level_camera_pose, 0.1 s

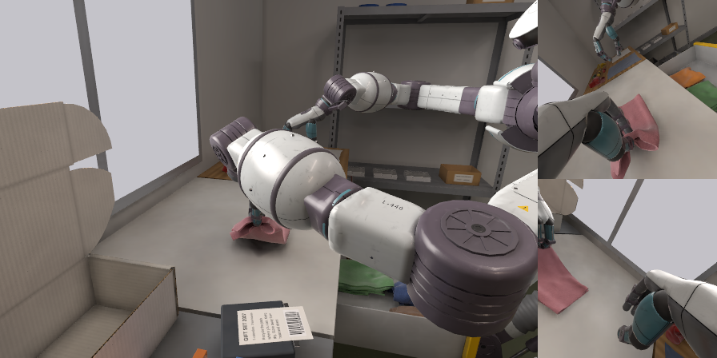R 98 281 1143, -10 99 0, -99 -10 3, 32, tips 21 32 153, 30 84 155, 6 84 155. L -25 362 784, 1 100 3, -12 3 -99, 0, tips 23 -51 151, 29 -73 154, 6 -70 153. Base. Camera 1273, 0 31 95, 100 -1 0
R524570536490599500401490503032t500500500i500500500m500500500 L494591446501600503488503401000t500500500i500500500m500500500 B500500500

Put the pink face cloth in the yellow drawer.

L494589447t501481492i500518493m501507497
